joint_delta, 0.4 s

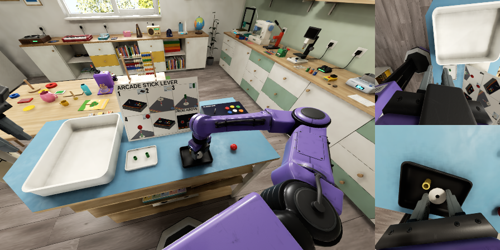R joints 95 68 78 131 -63 -100 -100, 384 -222 28, 0 0 -100, 23 -97 0, 41. L joints 152 46 50 93 87 123 -126, 470 269 322, 0 0 -100, 88 -48 0, 25. Torso joints 659. Head -26 47. Camera 122 -35 575, 61 -30 -73, -44 -90 0

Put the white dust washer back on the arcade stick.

R525502507503538476510496 L500501500501500500500500 E500500
